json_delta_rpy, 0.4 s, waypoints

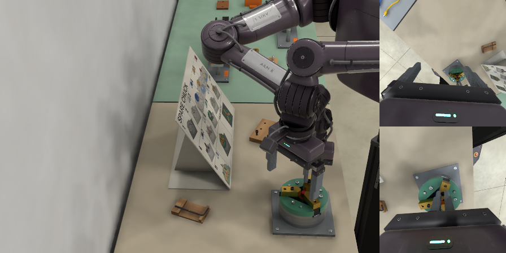R 256 -63 113, 0 1 -100, -61 79 1, 8. L 506 82 367, 0 0 -100, 0 -100 0, 110. Base. Camera 1168 626 1161, -47 -64 -61, -78 63 -5

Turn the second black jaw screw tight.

{"right": {"position": {"x": 0.2, "y": -1.2, "z": -1.0}, "rotation": {"roll": -0.1, "pitch": -0.4, "yaw": 9.8}, "grip": 0.21}, "left": {"position": {"x": 0.0, "y": -0.8, "z": 0.1}}, "base": {"forward": 0.0, "left": 0.1, "turn_left": 0.0}}
